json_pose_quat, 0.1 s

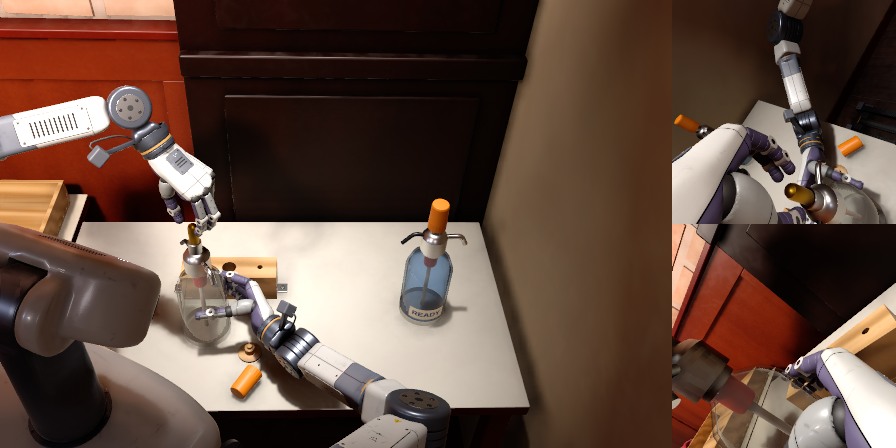R 513 187 871, -34 94 0, 94 34 0, 89, tips 15 -8 124, 21 97 127, 4 96 126, -12 96 123, -28 104 102. L 506 200 1064, 1 0 -100, 4 100 0, 32, tips 15 -23 124, 24 -70 125, 6 -71 126, -10 -40 62, -22 -39 58. Base. Camera -170 -382 1884, 66 30 -69, 44 -90 4
{"right": {"position": [0.513, 0.187, 0.871], "rotation": [0.578, -0.406, -0.580, -0.406], "gripper": 0.089, "thumb": [0.015, -0.008, 0.124], "index": [0.021, 0.097, 0.127], "middle": [0.004, 0.096, 0.126], "ring": [-0.012, 0.096, 0.123], "little": [-0.028, 0.104, 0.102]}, "left": {"position": [0.506, 0.200, 1.064], "rotation": [0.004, 0.018, 1.000, -0.002], "gripper": 0.032, "thumb": [0.015, -0.023, 0.124], "index": [0.024, -0.070, 0.125], "middle": [0.006, -0.071, 0.126], "ring": [-0.010, -0.040, 0.062], "little": [-0.022, -0.039, 0.058]}, "base": [0.000, 0.000, 0.000]}

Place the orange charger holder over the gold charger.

{"right": {"position": [0.513, 0.186, 0.871], "rotation": [0.578, -0.407, -0.579, -0.406], "gripper": 0.074, "thumb": [0.015, 0.019, 0.127], "index": [0.021, 0.092, 0.128], "middle": [0.005, 0.080, 0.126], "ring": [-0.012, 0.091, 0.124], "little": [-0.029, 0.105, 0.102]}, "left": {"position": [0.490, 0.181, 1.083], "rotation": [0.031, 0.022, 0.999, -0.004], "gripper": 0.054, "thumb": [0.015, -0.012, 0.124], "index": [0.024, -0.081, 0.126], "middle": [0.006, -0.081, 0.125], "ring": [-0.010, -0.040, 0.064], "little": [-0.021, -0.039, 0.060]}}
